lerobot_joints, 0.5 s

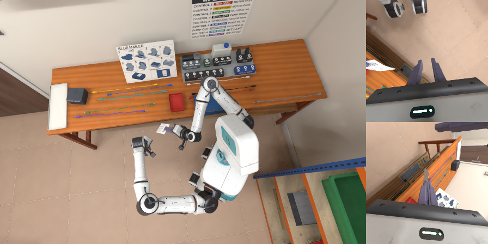R joints 120 13 -111 129 -121 83 31, 460 -28 993, 76 0 -64, 64 1 76, 0. L joints 120 30 -117 89 -64 81 52, 496 160 979, 0 0 -100, -1 100 0, 30. Torso joints 324. Base. Camera 188 236 2217, 16 -28 -95, -88 -48 0
{"right_j1.pos": 120.0, "right_j2.pos": 12.7, "right_j3.pos": -111.2, "right_j4.pos": 128.6, "right_j5.pos": -121.4, "right_j6.pos": 83.4, "right_j7.pos": 31.0, "right_grip.pos": 0, "left_j1.pos": 119.8, "left_j2.pos": 29.8, "left_j3.pos": -116.7, "left_j4.pos": 89.2, "left_j5.pos": -63.9, "left_j6.pos": 80.7, "left_j7.pos": 51.7, "left_grip.pos": 24, "t1.pos": 323.8, "forward.pos": 0.0, "left.pos": 0.0, "turn_left.pos": 0.0}

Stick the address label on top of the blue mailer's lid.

{"right_j1.pos": 120.0, "right_j2.pos": 12.9, "right_j3.pos": -111.3, "right_j4.pos": 128.8, "right_j5.pos": -121.5, "right_j6.pos": 83.4, "right_j7.pos": 31.1, "right_grip.pos": 0, "left_j1.pos": 119.8, "left_j2.pos": 29.6, "left_j3.pos": -116.7, "left_j4.pos": 89.2, "left_j5.pos": -63.9, "left_j6.pos": 80.7, "left_j7.pos": 51.8, "left_grip.pos": 24, "t1.pos": 323.8, "forward.pos": 0.1, "left.pos": 0.0, "turn_left.pos": -14.9}
